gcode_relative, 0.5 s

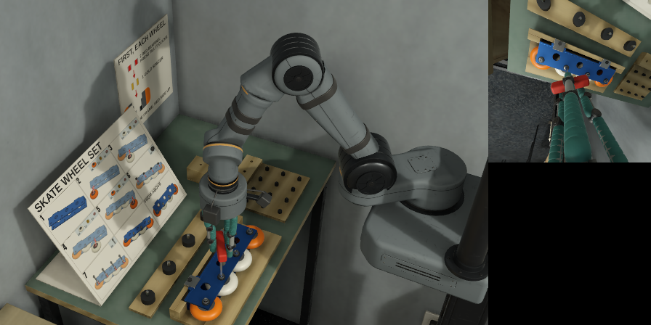R 448 226 158, 2 -2 -100, 90 -44 3, 30. Base. Camera -27 1135 1304, 32 -68 -66, -90 -43 1

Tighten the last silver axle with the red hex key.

G91 G1 X-0.4 Y1.7 Z-3.5 A-0.2 B0.0 C-7.0 S0.0
